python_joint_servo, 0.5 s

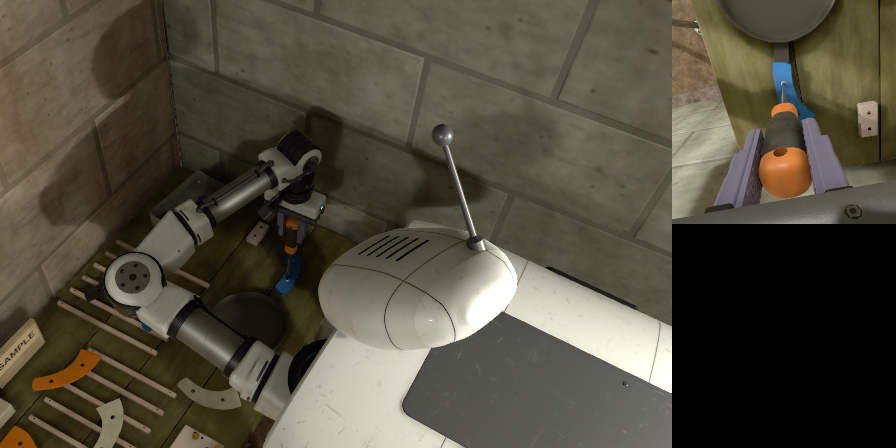R joints -7 101 75 114 -105 -100 -25, 507 -333 184, 2 0 -100, 100 9 2, 30. Torso joints 583. Base. Camera 84 434 1237, 26 -60 -76, -87 -49 9
arm.servo_j([-0.122, 1.756, 1.301, 1.998, -1.840, -1.744, -0.439])
arm.gripper.move(0.030)
torso.move(0.583)
base.move(0.000, 0.000, 0.000)

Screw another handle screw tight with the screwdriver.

arm.servo_j([-0.134, 1.757, 1.305, 2.010, -1.843, -1.729, 0.724])
arm.gripper.move(0.021)
